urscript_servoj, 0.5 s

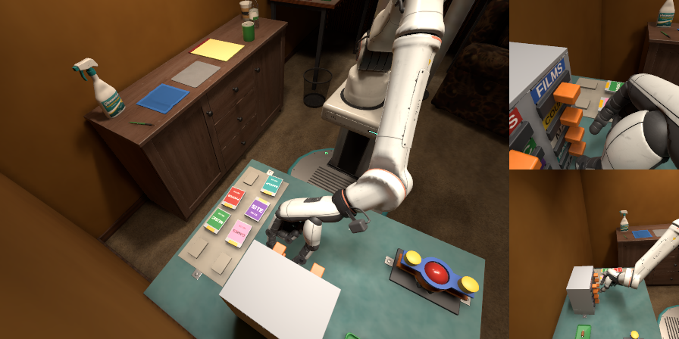R joints -22 37 100 126 -57 6, 747 92 94, 57 5 -82, 8 -100 -1, 22, tips 22 36 177, 21 97 178, 9 61 105, -14 57 93, -30 55 85. Torso joints 522. Base. Camera 939 200 719, -46 -43 -78, -61 79 -7
servoj([-0.3874, 0.6371, 1.7454, 2.2012, -1.0009, 0.1001])
rq_move(214)
set_thumb([0.022, 0.036, 0.177])
set_index([0.021, 0.097, 0.178])
set_middle([0.009, 0.061, 0.105])
set_ring([-0.014, 0.057, 0.093])
set_little([-0.030, 0.055, 0.085])
set_torso([0.522])
set_base([0.000, 0.000, 0.0000])

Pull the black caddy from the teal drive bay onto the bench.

servoj([-0.3773, 0.6769, 1.7100, 2.2430, -0.9936, 0.0117])
rq_move(215)
set_thumb([0.021, 0.036, 0.177])
set_index([0.021, 0.096, 0.178])
set_middle([0.009, 0.062, 0.105])
set_ring([-0.014, 0.057, 0.094])
set_base([0.000, 0.000, -0.0002])
